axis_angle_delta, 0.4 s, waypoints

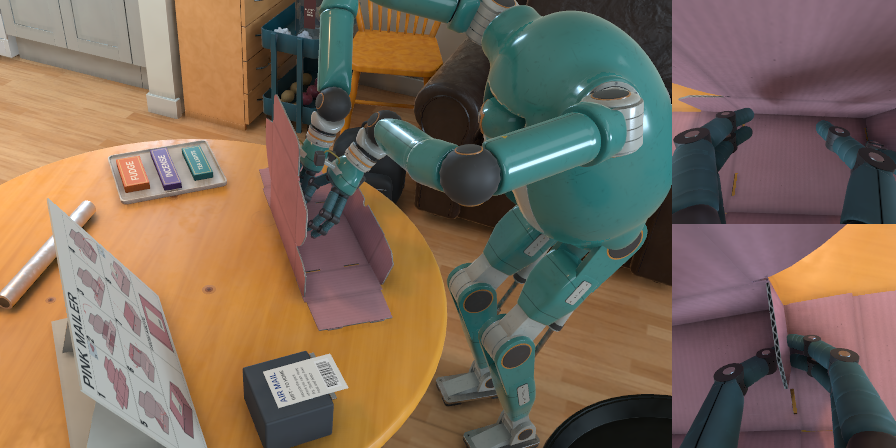R 556 -114 21, 36 5 -93, -10 -99 -10, 0, tips 0 -4 143, 12 10 145, -12 12 142. L 569 37 86, 64 0 -76, -1 -100 -1, 70, tips 0 45 145, 12 -41 146, -12 -44 147. Base. Camera 892 1186 970, -25 -76 -60, -96 29 4

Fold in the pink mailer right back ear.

right position: -0.1 0.0 -2.0; rotation: 0.46 0.88 -0.15 0.8; thumb: 0.0 0.9 -0.4; index: 0.0 -0.8 -0.3; middle: 0.0 -0.6 0.1
left position: 3.8 -1.9 7.6; rotation: -0.08 -1.00 -0.01 7.3; gripper: 5.5; thumb: 0.0 -0.6 0.0; index: 0.0 0.7 0.0; middle: 0.0 1.0 0.0
base: 0.0 0.0 0.0
